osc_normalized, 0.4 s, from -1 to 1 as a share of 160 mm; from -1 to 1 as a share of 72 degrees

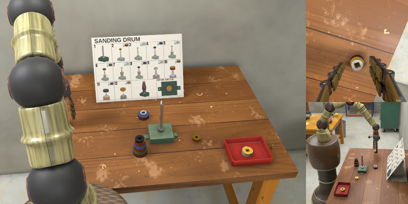R 590 244 849, 0 0 -100, -55 83 0, 62. Camera -368 -258 1783, 76 10 -64, 13 -99 1

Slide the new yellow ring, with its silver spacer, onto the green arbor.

[-0.001, -0.001, -0.087, 0.000, 0.000, 0.000, 0.06]
